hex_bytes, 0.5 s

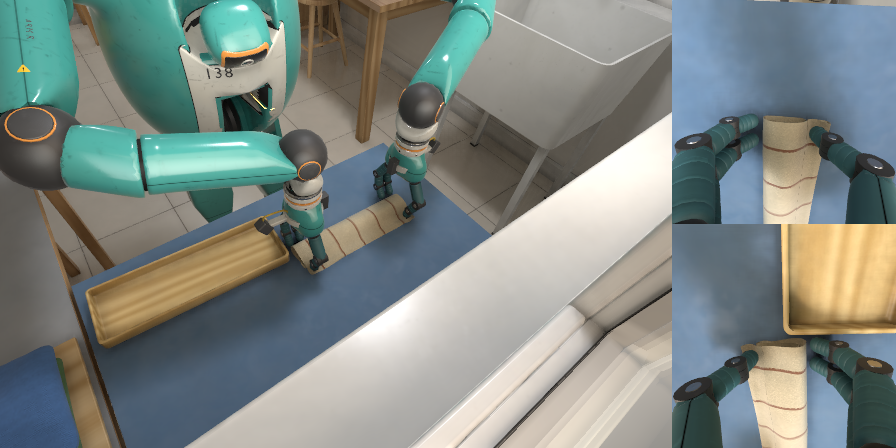R -30 598 409, 0 100 0, -56 0 83, 54, tips 0 -36 146, 12 35 147, -12 35 147. L 157 598 542, 0 100 0, 57 0 -82, 53, tips 0 36 145, 12 -35 147, -12 -35 146. Base. Camera 615, 4 78 62, 100 -5 0

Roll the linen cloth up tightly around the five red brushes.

80A8007E8800800800AA48008567FF8007A38018007A98007FF7FF804800800800ACC80079C802800860800800860802800800800
